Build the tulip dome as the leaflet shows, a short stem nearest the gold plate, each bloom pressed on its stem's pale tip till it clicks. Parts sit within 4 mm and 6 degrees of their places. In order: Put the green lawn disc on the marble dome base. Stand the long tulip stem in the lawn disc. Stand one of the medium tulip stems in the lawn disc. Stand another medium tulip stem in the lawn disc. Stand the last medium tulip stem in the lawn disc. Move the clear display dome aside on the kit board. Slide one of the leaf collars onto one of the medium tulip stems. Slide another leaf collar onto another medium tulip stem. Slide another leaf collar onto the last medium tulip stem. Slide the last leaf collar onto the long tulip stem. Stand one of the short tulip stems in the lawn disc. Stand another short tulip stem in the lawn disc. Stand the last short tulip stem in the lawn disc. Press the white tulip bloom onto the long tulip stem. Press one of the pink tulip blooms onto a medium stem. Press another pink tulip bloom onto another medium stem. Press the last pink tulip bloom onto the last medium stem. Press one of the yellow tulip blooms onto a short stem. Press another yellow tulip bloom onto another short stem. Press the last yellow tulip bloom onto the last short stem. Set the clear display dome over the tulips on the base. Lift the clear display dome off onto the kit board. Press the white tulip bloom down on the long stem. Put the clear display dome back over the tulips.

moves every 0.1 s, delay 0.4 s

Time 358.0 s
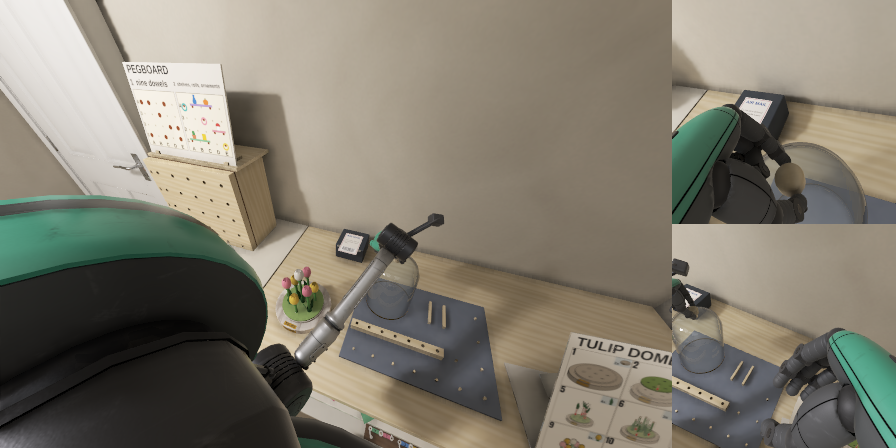C539 R599560281460591512529500596030t515524625i521569626m504570625r488570622l472572609e611554175 L544621366540591513531500405014t515474624i515433626m506456574r490460566l479461560e474609281 E542538

Lt503470489i506532486m500500497l501500497
Li505530486m500500497r500500497l501500497
Lt503469488i506531486m500500497r500500497
Lm500500497l501500497
Lm500500497r500500497l500500498
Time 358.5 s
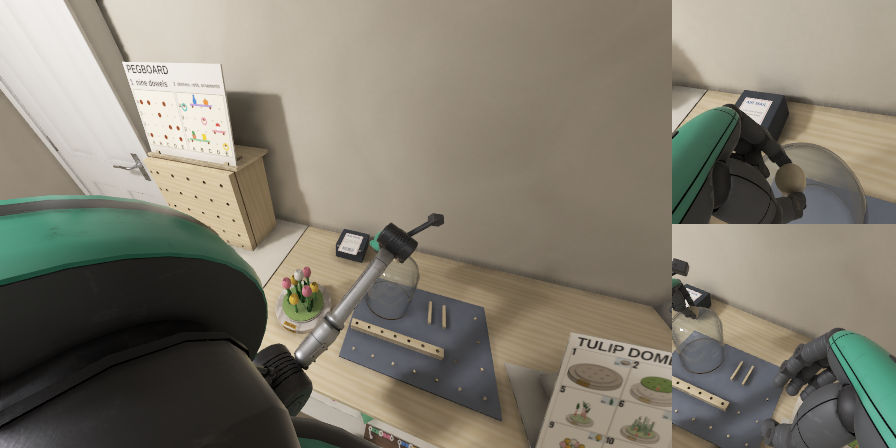C539 R599560281460591512529500596030t515524625i521569626m504570625r488570622l472572609e611554175 L544621366540591513531500405011t515473624i515436626m506456572r490460564l479461558e474609281 E542538

hold
L500495500m500500497r500499497l500500498
L500485500
L497476500501498500500
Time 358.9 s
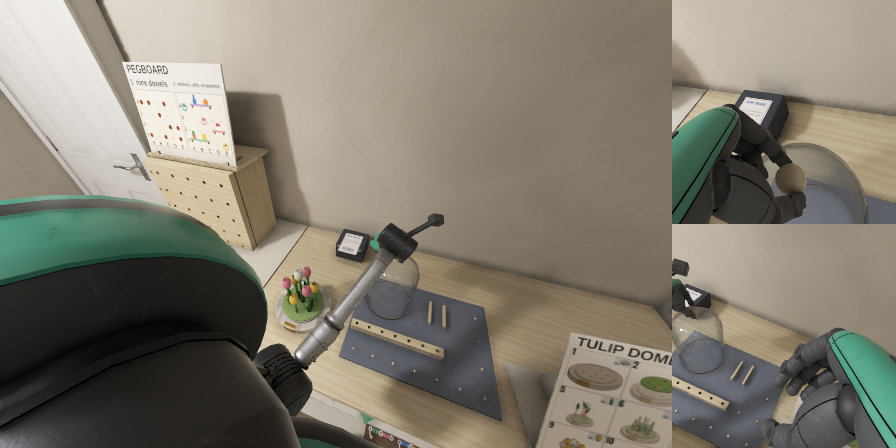C539 R599560281460591512529500596030t515524625i521569626m504570625r488570622l472572609e611554175 L544621366540591513531500405011t515472624i515437625m506456569r490460561l479461555e474609281 E542538

L490473499500495500500m500500497r500499498l500499499
L479472497500490500500e497499506
L468469495500485500500e490500509
L460468495501482500500e492500507
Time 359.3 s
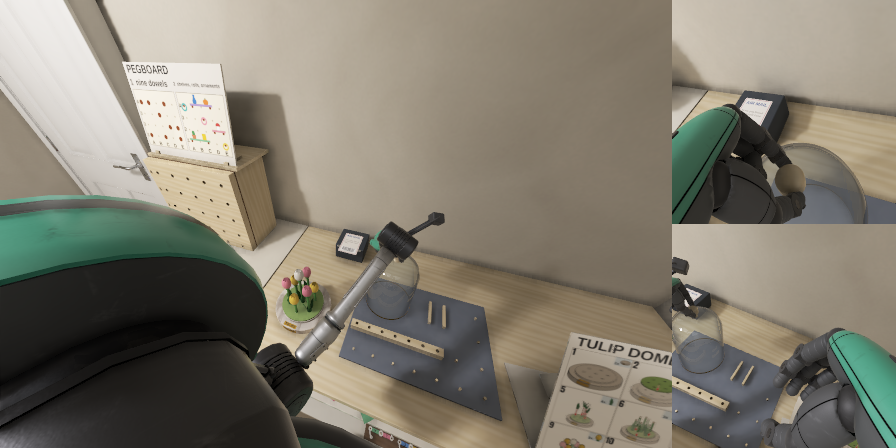C539 R599560281460591512529500596030t515524625i521569626m504570625r488570622l472572609e611554175 L544617366540591513531500405011t515472624i515437625m506456566r490460558l479461553e475608281 E542538

L458468495500480500500t504469488m500499499r500498499l500499499e498500503
L458469495500480500500e505499501
L458468495500479500500e510498500
L458469494500480500500
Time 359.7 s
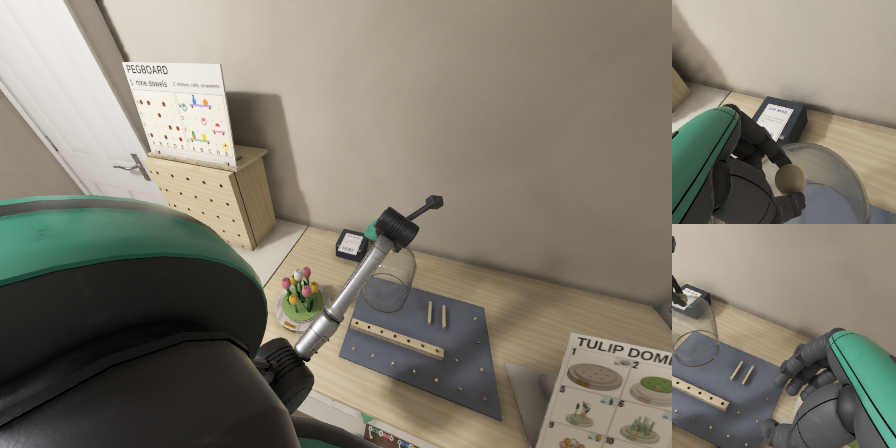C539 R599560281460591512529500596030t515524625i521569626m504570625r488570622l472572609e611554175 L534606365538591520546501411011t515472624i515437625m507456563r490459557l478460552e473608284 E542538

L458468495500480500500
L458468495500480501500e514494509
L457468496500479501500e528491501
L458468495499479500500e539488496
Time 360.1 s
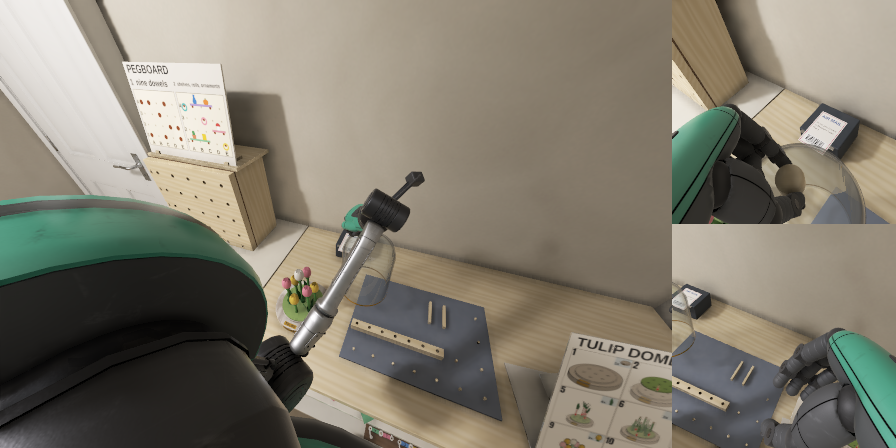C539 R599560281460591512529500596030t515524625i521569626m504570625r488570622l472572609e611554175 L517595363531590530568500427011t515472624i515437625m507455562r490457556l478459551e476608284 E542538

L459468495499479500500e541484499
L459468495500479501500e536482504
L458468495500480501500e531481510
L459469496500480501500e525481516
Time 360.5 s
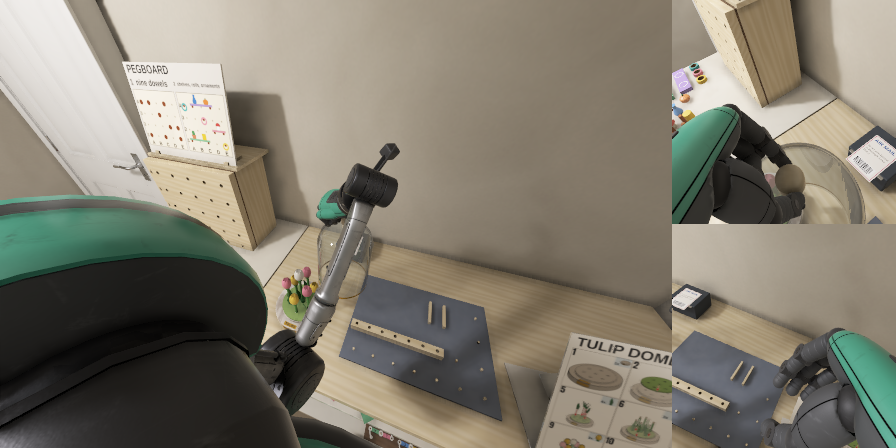C539 R599560281460591512529500596030t515524625i521569626m504570625r488570622l472572609e612554175 L500582361522590537585500448011t514472624i515437625m507455562r490457556l478459551e485605285 E542538

L460472496500481501500e520481519
L468481497500484501500e511486515
L478494498500489501500e501496507
L488507499500494501500e493506498
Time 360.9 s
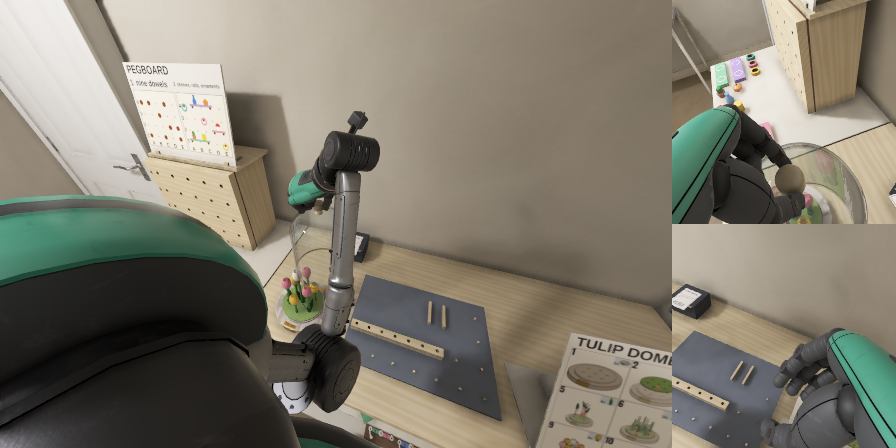C539 R599560281460591512529500596030t515524625i521569626m504570625r488570622l472572609e611554175 L483570360512590541596499473011t514472624i515437625m507455562r490457556l478459551e497597289 E542538

L495517499500497500500e488512492
L498516500e489512491
L500508500e494507495
Lt506469488i506530487r499500500l500499500
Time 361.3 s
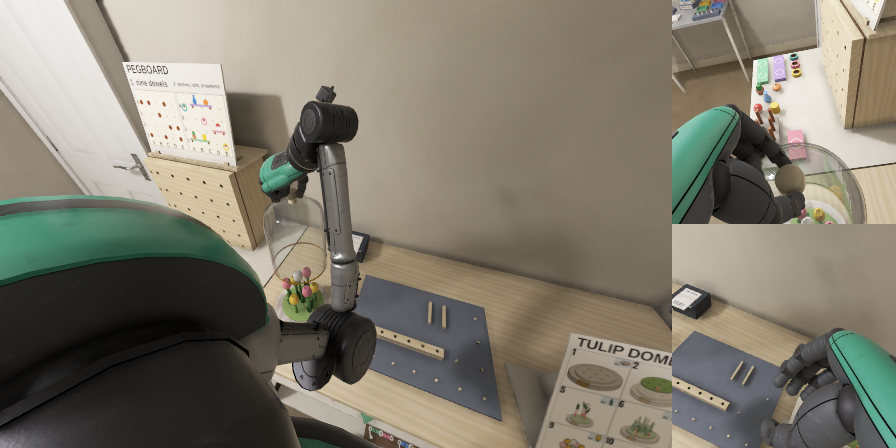C539 R599560281460591512529500596030t515524625i521569626m504570625r488570622l472572609e611554175 L471565358503591542600500492011t514472624i515437625m507455562r490457556l478459551e499595292 E542538

hold
hold
hold
hold
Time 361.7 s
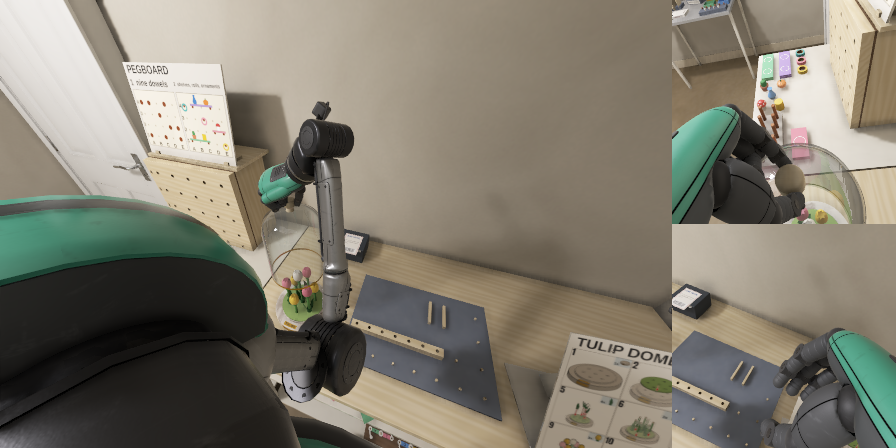C539 R599560281460591512529500596030t515524625i521569626m504570625r488570622l472572609e612554175 L471571359503590543600500494011t514472624i515437625m507455562r490457556l478459551e496598290 E542538

hold
hold
L499509499e492507494
L498520500e484514488
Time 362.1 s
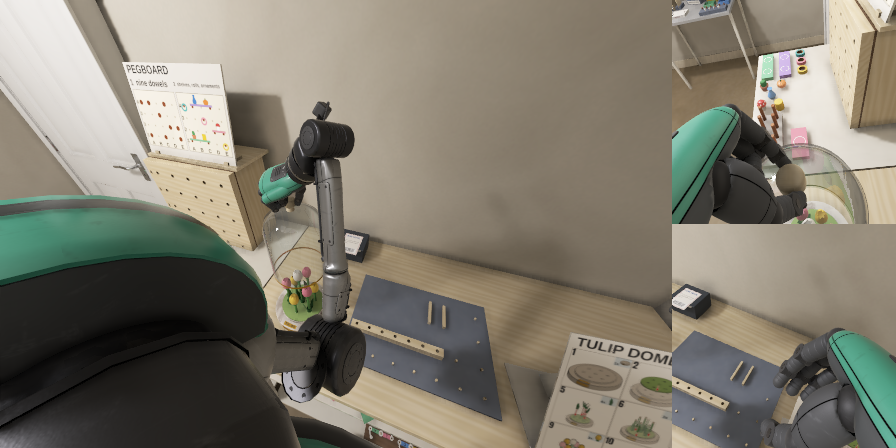C539 R599560281460591512529500596030t515524625i521569626m504570625r488570622l472572609e611554175 L471570359503590542600500494012t516472624i515437626m507455562r490457556l478458551e496598290 E542538

L497530500500500501500e476519482
L497534500t503469488e471519481
L497537500e468518480
L497537501e466516481
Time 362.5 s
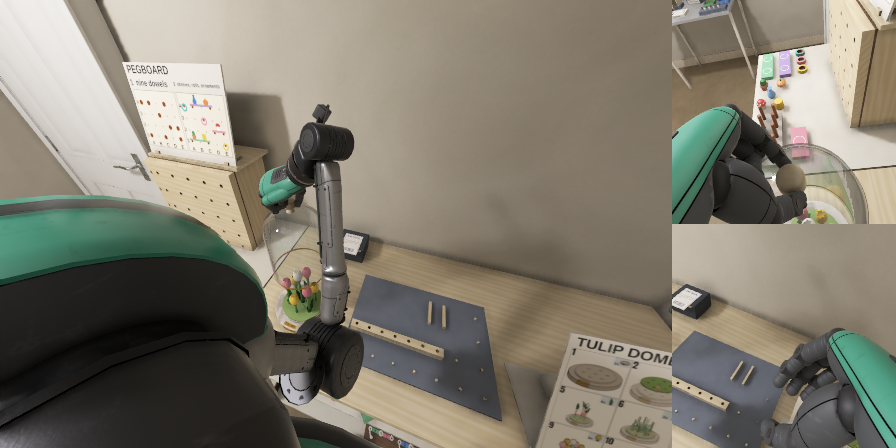C539 R599560281460591512529500596030t515524625i521569626m504570625r488570622l472572609e611554175 L470574359503590542600500494012t516472624i515437626m507455562r490457556l478458551e493600287 E542538

L498538500e465514482
L499537500e464511484
L499537500e464509486
L499535500e464506489
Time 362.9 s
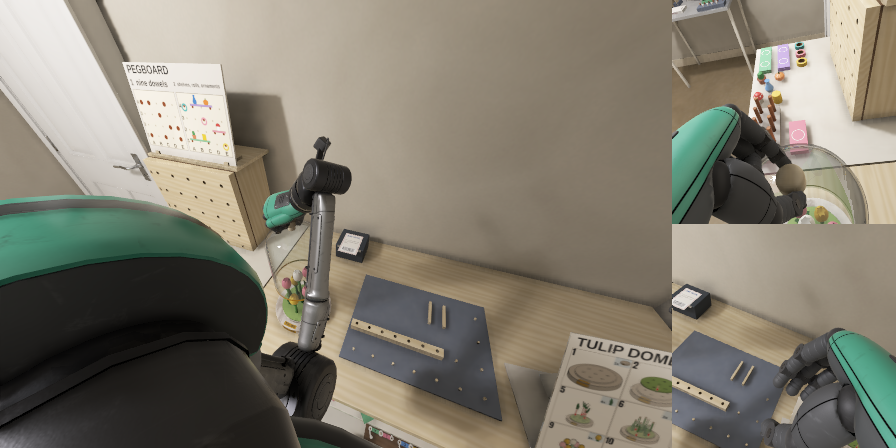C539 R599560281460591512529500596030t515524625i521569626m504570625r488570622l472572609e612554175 L469589359502590543600501494012t516472624i515437626m507455562r490457556l478458551e481607279 E542538

L499532499e469504491
L499525499e481502491
L500514499
hold
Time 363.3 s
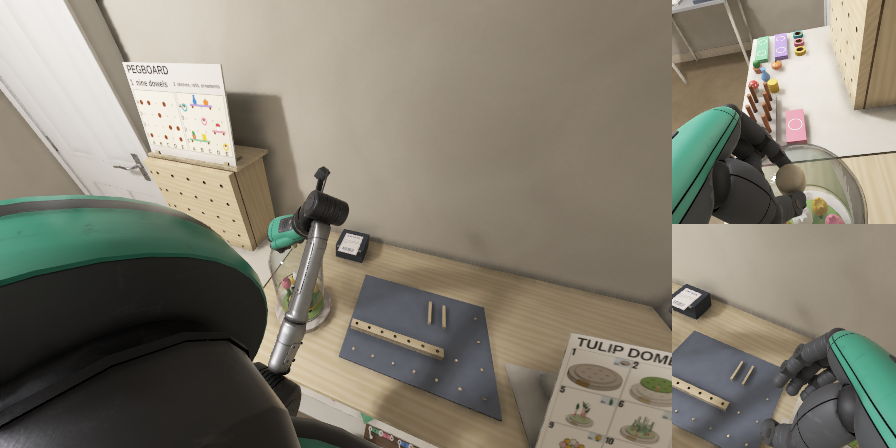C539 R599560281460591512529500596030t515524625i521569626m504570625r488570622l472572609e611554175 L469604359502590543600501494012t516472624i515437626m507455562r490457556l478458551e467611273 E542538

hold
hold
hold
L497499500500500499500
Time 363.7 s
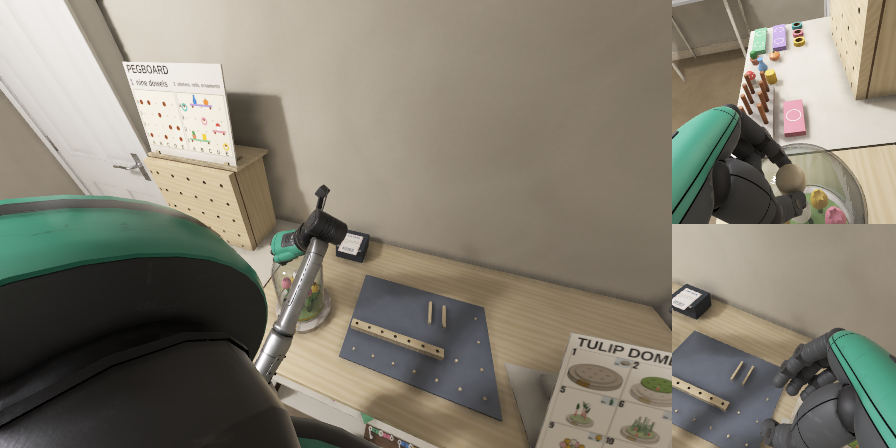C539 R599560281460591512529500596030t515524625i521569626m504570625r488570622l472572609e612554175 L469612359502590543600500494012t516472624i515437626m507455562r490457556l478458551e462611271 E542538

L494500499500500497500
L492501499500500496500
L492502499500500496500
L495505499e494500497
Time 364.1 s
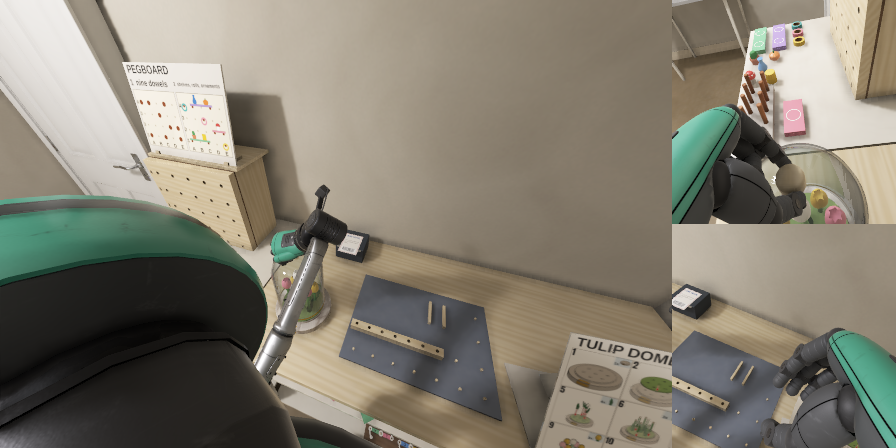C539 R599560281460591512529500596030t515524625i521569626m504570625r488570622l472572609e612554175 L469612359503590542600500494012t516472624i515437626m507455562r490457556l478458551e462611271 E542538

L498507499e491500498
L501506500e493500500
L503504500
L505503499
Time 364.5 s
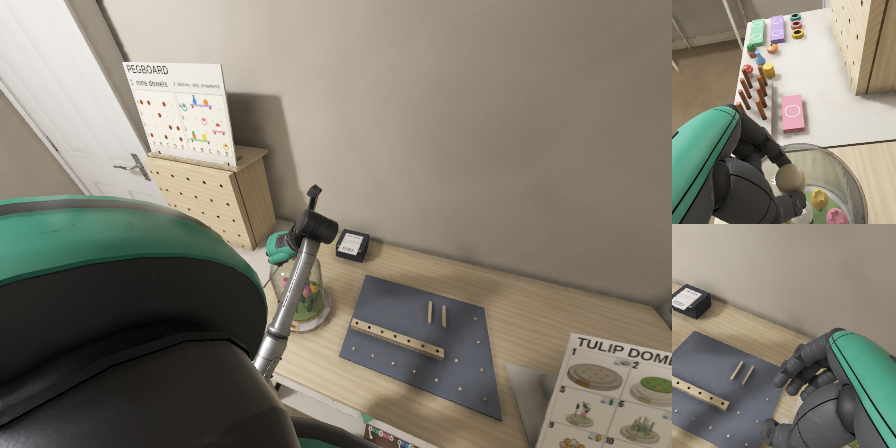C539 R599560281460591512529500596030t515524625i521569626m504570625r488570622l472572609e612554175 L466613359507590542600495494012t516472624i515437626m507455562r490457556l478458551e461611269 E542538

L506503499500500501500
L506503499500500502500
L505505499500500503500
L505506499500500503500
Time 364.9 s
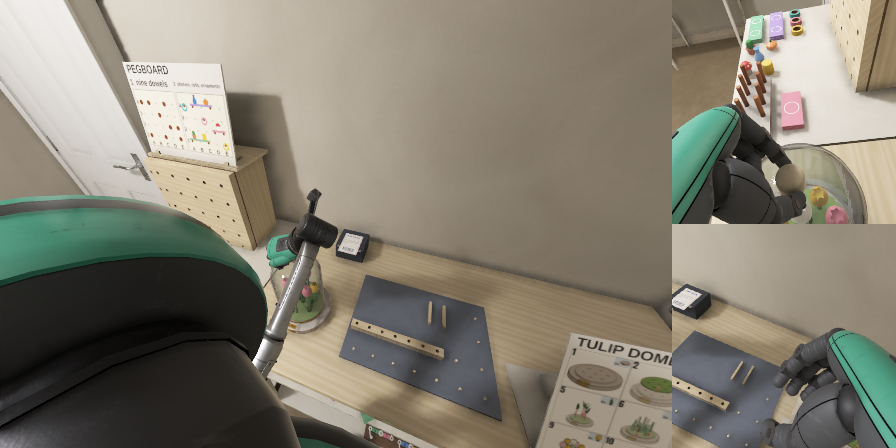C539 R599560281460591512529500596030t515524625i521569626m504570625r488570622l472572609e612554175 L467616359507590542600495494012t516472624i515437626m507455562r490457556l478458551e459611268 E542538

L504504500500500502500
L503501499500500501500
hold
hold
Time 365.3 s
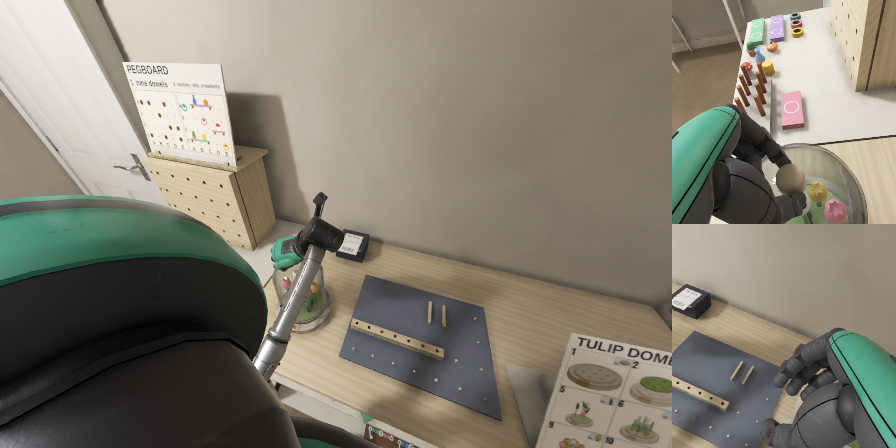C539 R599560281460591512529500596030t515524625i521569626m504570625r488570622l472572609e611554175 L469617359504590543600499494012t516472624i515437626m507455562r490457556l478458551e459611268 E542538

L500500500t502469488
hold
Lt501484495i503516495
Lt501500500i500501500
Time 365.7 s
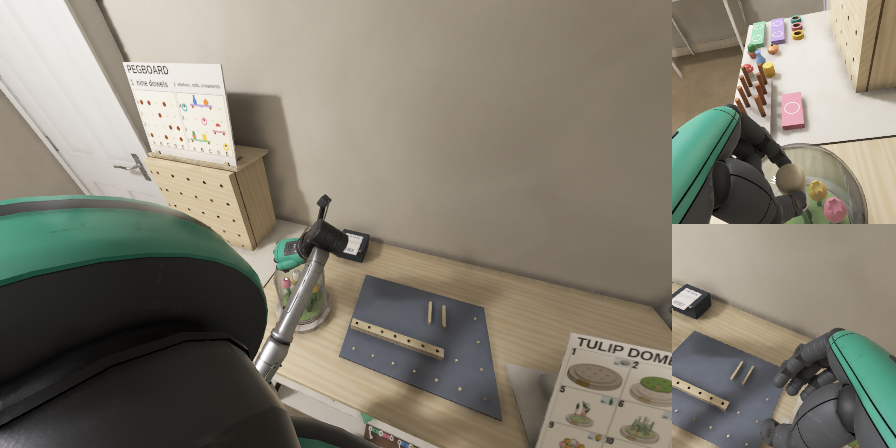C539 R599560281460591512529500596030t515524625i521569626m504570625r488570622l472572609e612554175 L470618359503590543600500494012t516472624i515436626m507455562r490457556l478458551e460611268 E542538

Lt500501500i500499500
Lt500501500i500499500
Lt500502500i500498500
Lt500502500i500498500
Lt500508500i500491499m500501504r500501504l501502502
Lt500506500m500502507l500501503
L500494499t499504500m500501508r500502507l501502506
L500487496i500498500m500501507l501501504
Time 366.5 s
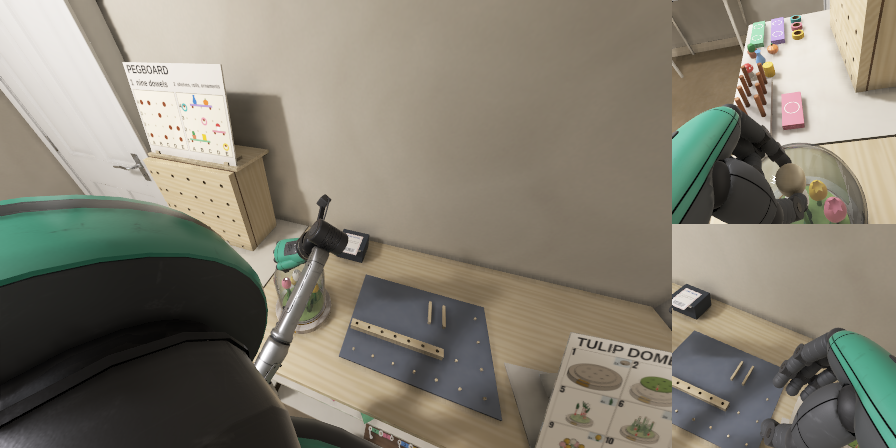C539 R599560281460591512529500596030t515524625i521569626m504570625r488570622l472572609e611554175 L470618359503590543600500494016t516475624i515433626m507455562r490457556l478458551e460611268 E542538

L501480494m500500505r500500503l501500502
L502476495500501500500r500500502l500500502
L510475497499504501500m500499502r500500502
L523477498498510501500r500501503e513499511
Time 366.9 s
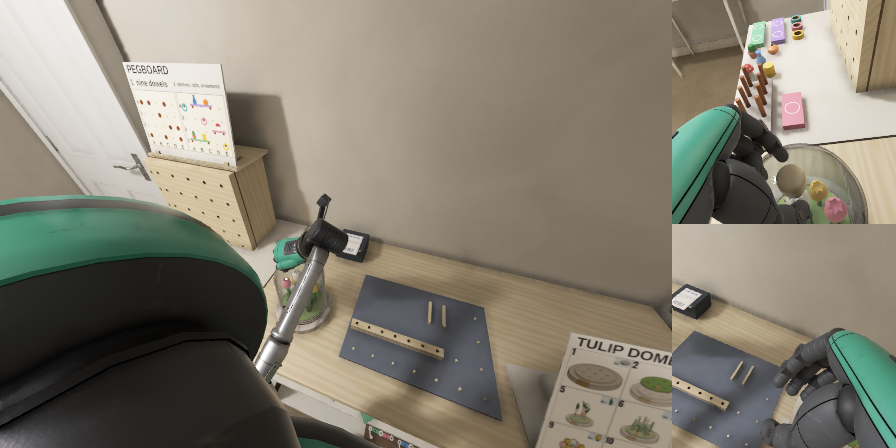C539 R599560281460591512529500596030t515524625i521569626m504570625r488570622l472572609e612554175 L470616358503590543600500494025t515481624i515425625m507457570r490459562l478460556e460611269 E542538

L535481498498514500500l501500501e519499508
L541484498498517500500l501500501e521498506
L544485498498518501500e520497507
L544484499498519501500l500501501e520496508
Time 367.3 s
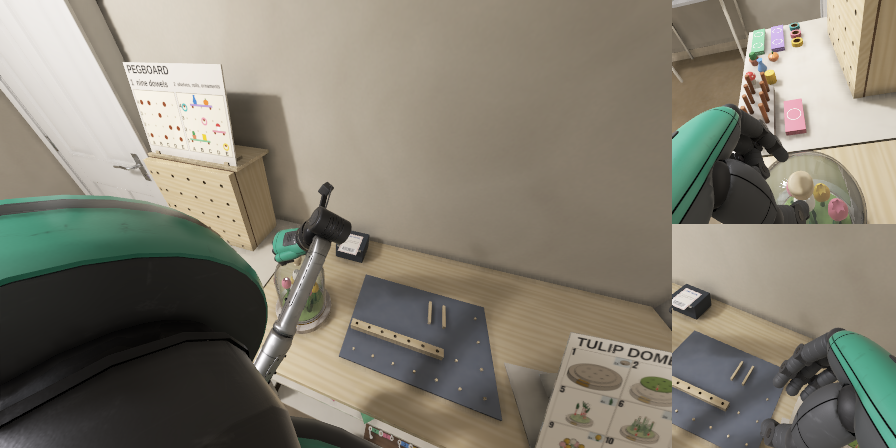C539 R599560281460591512529500596030t515524625i521569626m504570625r488570622l472572609e612554175 L474606357505591541599500488025t515481624i515425625m507456574r490459565l478460558e463611273 E542538

L544485499497519501500e521495509
L544485499497519500500e521495510
L543485499498518501500e521494510
L542486499498518501500
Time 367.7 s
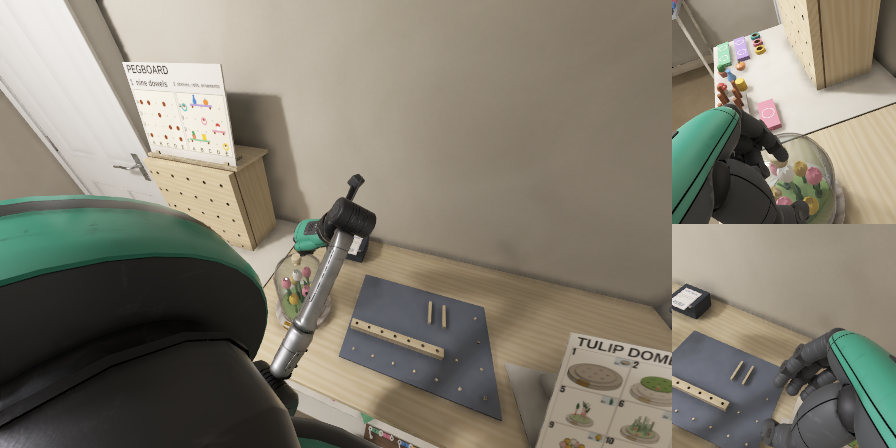C539 R599560281460591512529500596030t515524625i521569626m504570625r488570622l472572609e611554175 L491600356513592536593501464025t515481624i515425625m507456574r490460566l479461559e471610276 E542538

L536488499498515501500
L527491499499511500500
L515494500500507500500
L506498500
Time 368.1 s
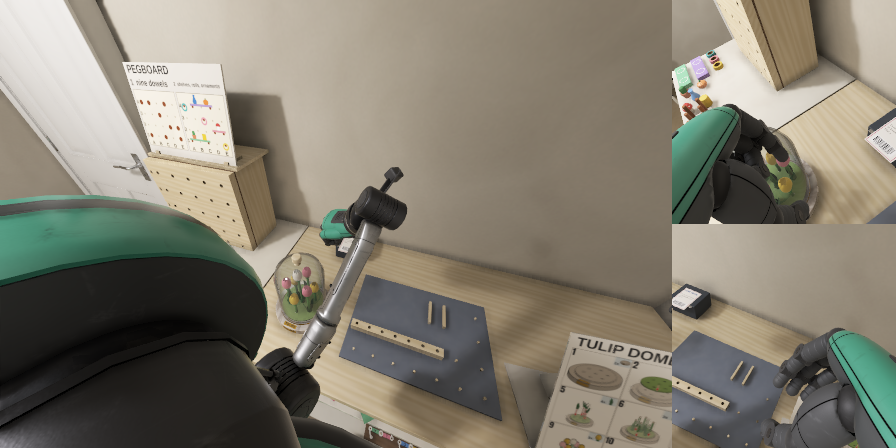C539 R599560281460591512529500596030t515524625i521569626m504570625r488570622l472572609e611554175 L509594355520594529581501442025t515481624i515425625m507456574r490460566l478461560e479608280 E542538

L501499500
hold
hold
hold
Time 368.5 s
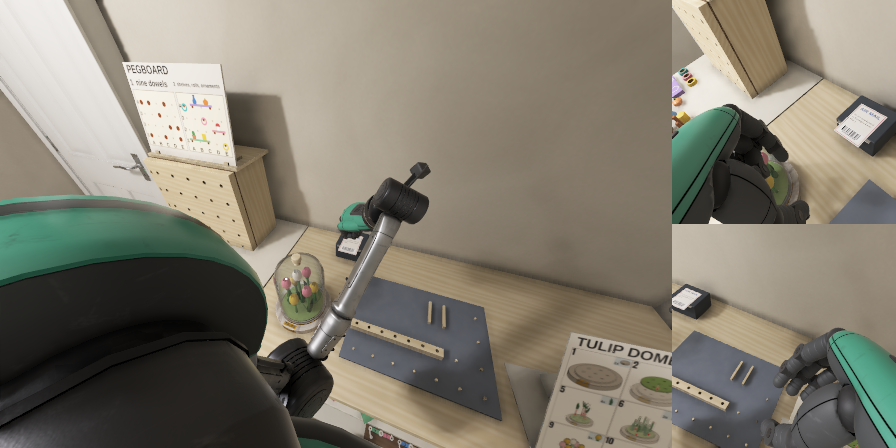C539 R599560281460591512529500596030t515524625i521569626m504570625r488570622l472572609e611554175 L517591355522594526574501433025t515481624i515425625m507456574r490460566l478461560e482606282 E542538

L499500501
L496499504502499499500
L493498509505497499500
L491497514509496499500
L488496518512495498500e490504496
L484494521515495498500e487505494
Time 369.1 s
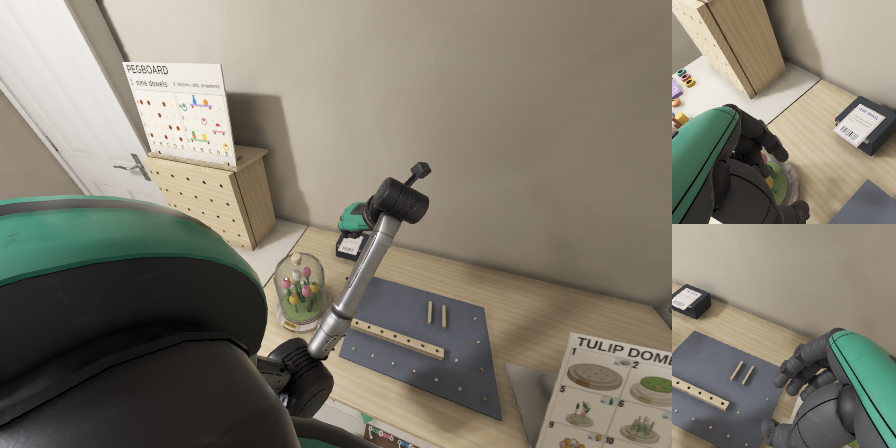C539 R599560281460591512529500596030t515524625i521569626m504570625r488570622l472572609e611554175 L516591356523594527575501434025t515481624i515425625m507456574r490460566l478461560e482606282 E542538

L481491524518494497500e485505493
L479488526521494497500e481506494
L477484526523495497500e479506493
L476480526526497498500e476506492
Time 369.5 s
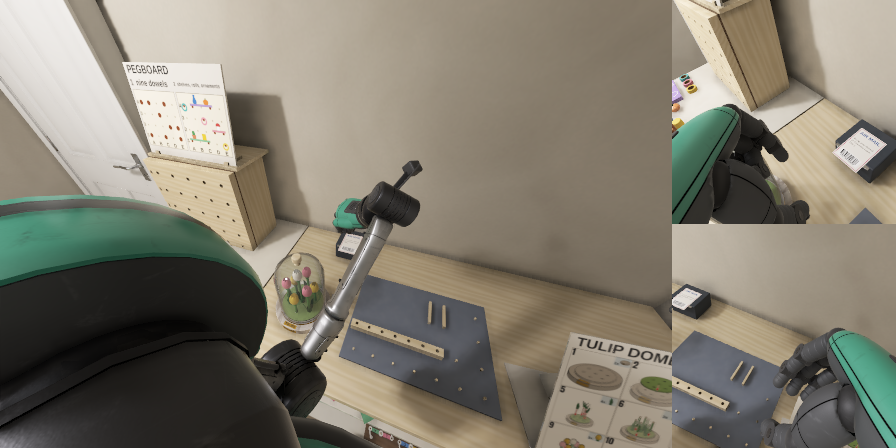C539 R599560281460591512529500596030t515524625i521569626m504570625r488570622l472572609e611554175 L512590363523588542579509439025t515481624i515425625m507456574r490460566l478461560e479608281 E542538

L476475524528498498500e474505491
L478470521530501497500e471504491
L480465517531504498500e470503490
L484462512532507499500e468502490
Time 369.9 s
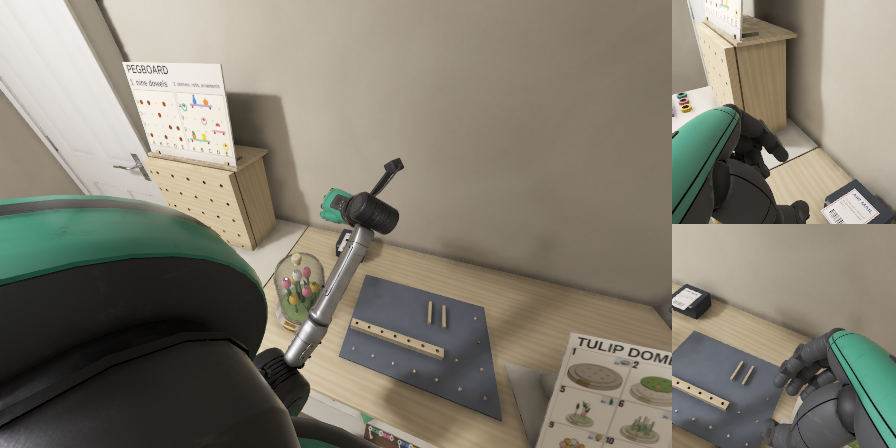C539 R599560281460591512529500596030t515524625i521569626m504570625r488570622l472572609e611554175 L503583374522570568583523449025t515481624i515425625m507456574r490460566l478461560e471610278 E542538

L489460506532510500500e467500490
L495460500532514501500e466499490
L500462495531519503500e465497490
L506466489528522505500e465495492
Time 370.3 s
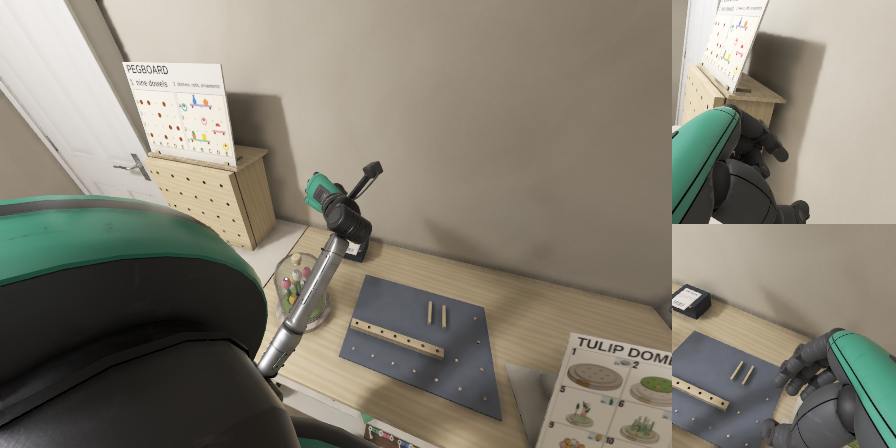C539 R599560281460591512529500596030t515524625i521569626m504570625r488570622l472572609e611554175 L495568382527537589582540459025t515481624i515425625m507456574r490460566l478461560e459611275 E542538

L510471485524525508500e465493494
L514479482520527511500e467492495
L516490480515529515500
L517502480510530518500e469489498
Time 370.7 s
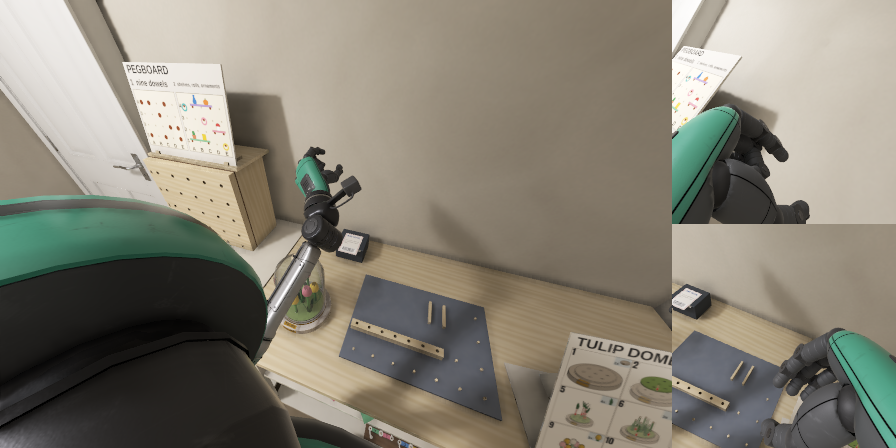C539 R599560281460591512529500596030t515524625i521569626m504570625r488570622l472572609e611554175 L495552381547501588570560462025t515481624i515425625m507456574r490460566l478461560e446610271 E542538

L514512482503529521500e472488499
L509524485496526523500e474488501
L503531487491523525500e474487502
L495538490487519526500e474486503
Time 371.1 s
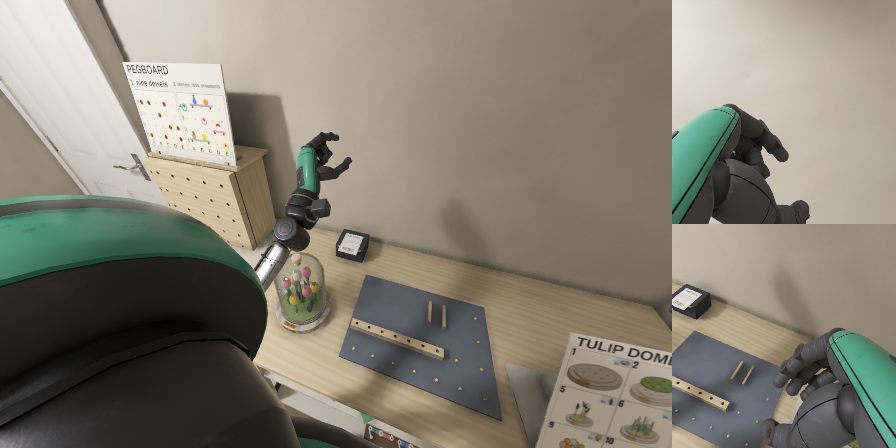C539 R599560281460591512529500596030t515524625i521569626m504570625r488570622l472572609e611554175 L503547372578496563540580455025t515481624i515425625m507456574r490460566l478461560e432606270 E542538

L487541493483514526500e476485504
L479543496479509526500e477485504
L472542498477504526500e479485504
L466538499477500525500e481484504
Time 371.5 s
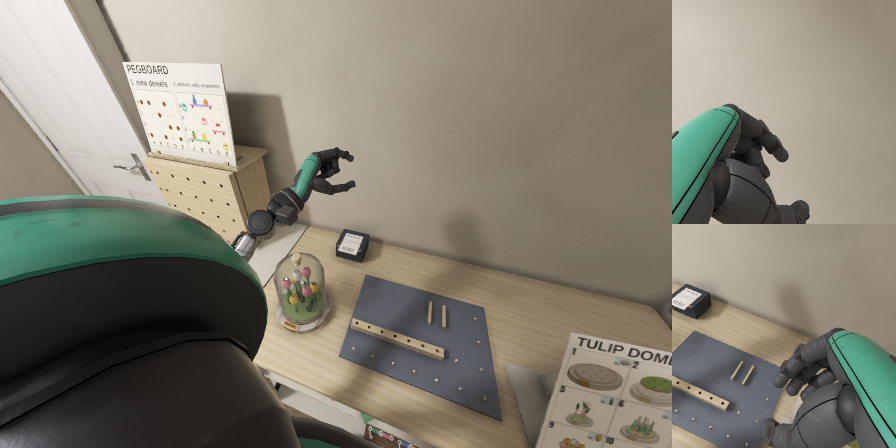C539 R599560281460591512529500596030t515524625i521569626m504570625r488570622l472572609e611554175 L505560365589529534496580440025t515481624i515425625m507456574r490460566l478461560e422601270 E542538

L463534499478497523500e483485504
L462528499479494520500e484486504
L462523499481492518500e486488504
L463518499483490517500e488488504
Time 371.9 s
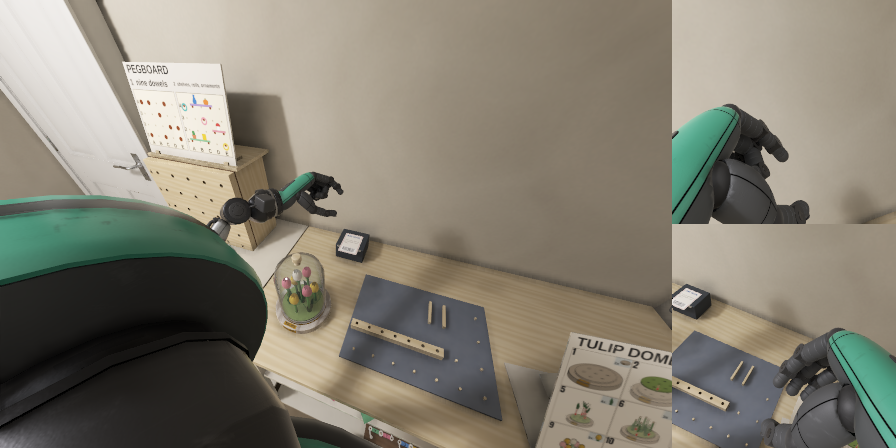C539 R599560281460591512529500596030t515524625i521569626m504570625r488570622l472572609e612554175 L494578363575565513468552421025t515481624i515425625m507456574r490460566l478461560e414595271 E542538

L465514499486490515500e490489504
L470510499488491512500e491490504
L475507499490492510500e493493504
L481504499493493508500
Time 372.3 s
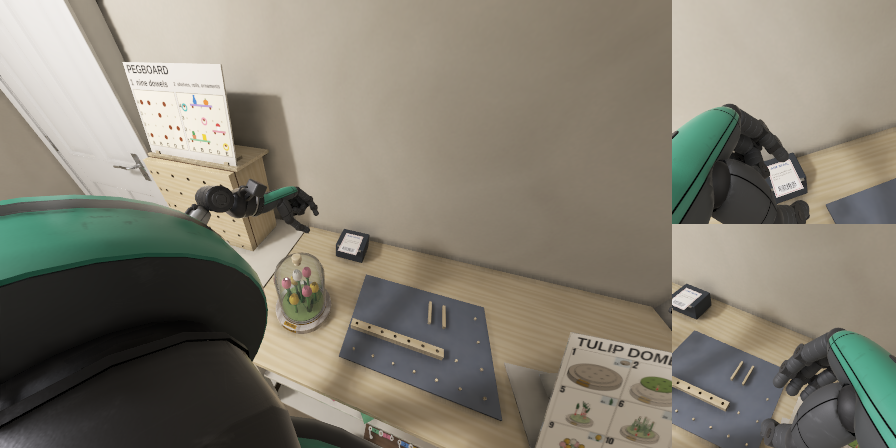C539 R599560281460591512529500596030t515524625i521569626m504570625r488570622l472572609e612554175 L478589362555583499467520408025t515481624i515425625m507456574r490460566l478461560e408590273 E542538

L487502499496495505500
L493501499498498503500
L497500500499499501500
hold
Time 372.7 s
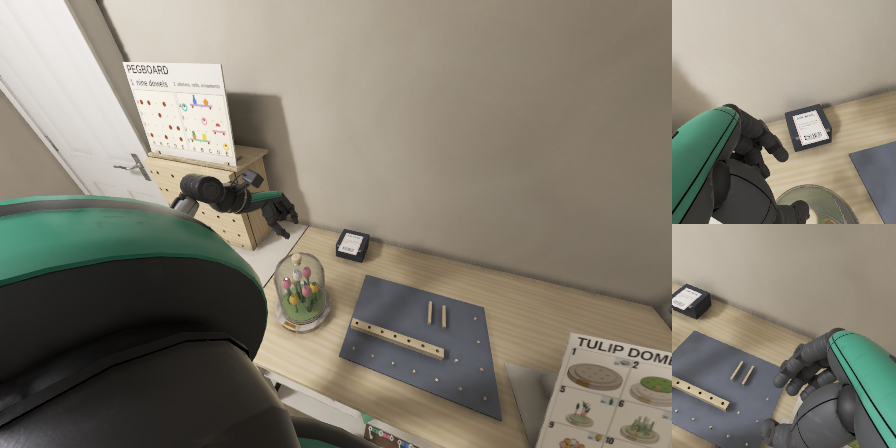C539 R599560281460591512529500596030t515524625i521569626m504570625r488570622l472572609e612554175 L467593362543590492477503403025t515481624i515425625m507456574r490460566l478461560e405587274 E542538

hold
L501506501500503500500
L501514502500506500500
L501523502500509500500
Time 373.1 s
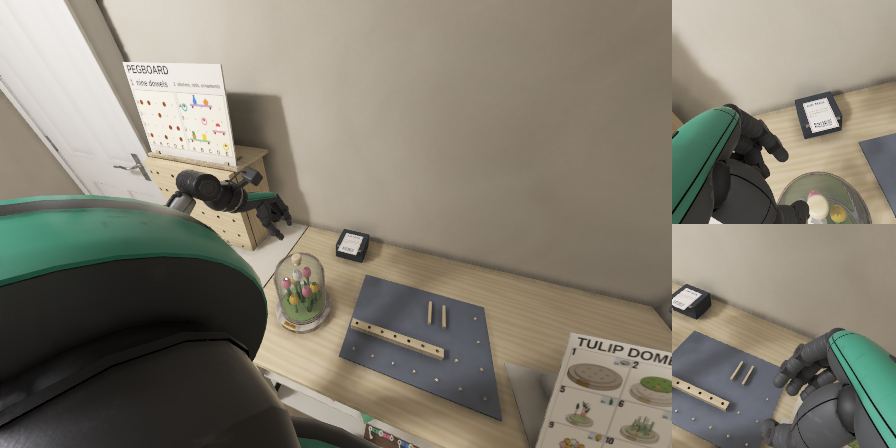C539 R599560281460591512529500596030t515524625i521569626m504570625r488570622l472572609e612554175 L465593361542591492480500402025t515481624i515425625m507456574r490460566l478461560e405586274 E542538

L501527503500511500500
L501525503500510500500
L501518502500507500500
L500509501500504500500
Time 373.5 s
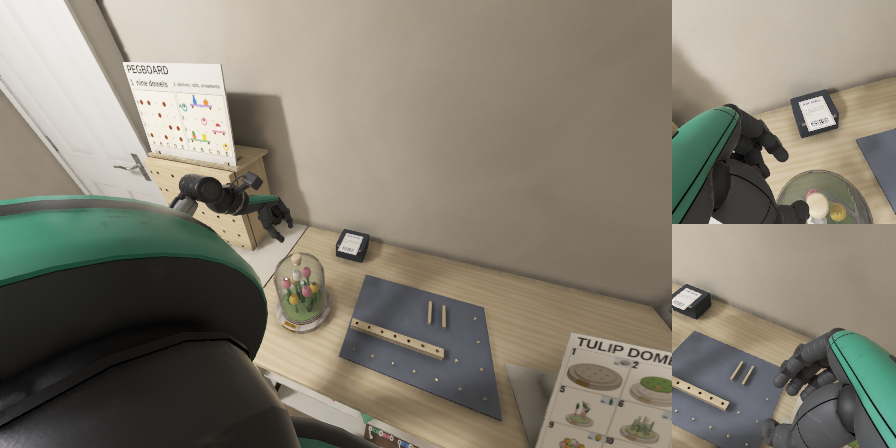C539 R599560281460591512529500596030t515524625i521569626m504570625r488570622l472572609e611554175 L465598362541591489473500404025t515481624i515425625m507456574r490460566l478461560e405587274 E542538

L500502500
hold
hold
L500500500500502501500
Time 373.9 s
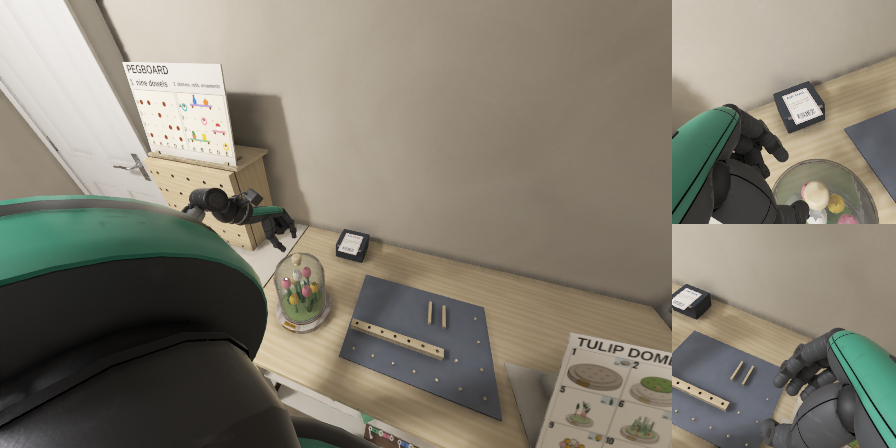C539 R599560281460591512529500596030t515524625i521569626m504570625r488570622l472572609e612554175 L465606362539590484463500407025t515481624i515425625m507456574r490460566l478461560e406587274 E542538

L500500501500505501500
L500499502500509500500
L501499502500511500500
L500500502500509500500
L500500501500506500500
